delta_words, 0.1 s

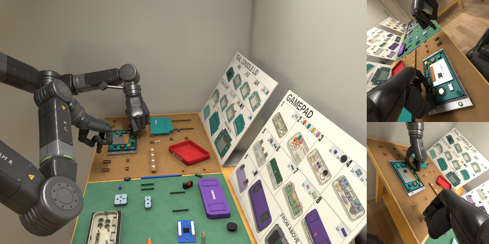R -257 473 866, 0 100 0, 83 0 56, 0, tips 21 44 80, 17 47 124, 6 43 74, -10 40 66, -22 38 60. L -184 530 1088, 0 100 0, -32 0 95, 7, tips 18 -31 106, 18 -62 108, 7 -43 67, -9 -40 59, -21 -41 53. Base. Camera 538, 0 41 91, 100 1 0

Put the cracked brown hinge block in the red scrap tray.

R right 0t501501500i500500500m500500500r500500500l500500500 L up 3 away 1 tipaway 0 close 7t500497498i501505498m500500499r500499499l500500499 B500500500
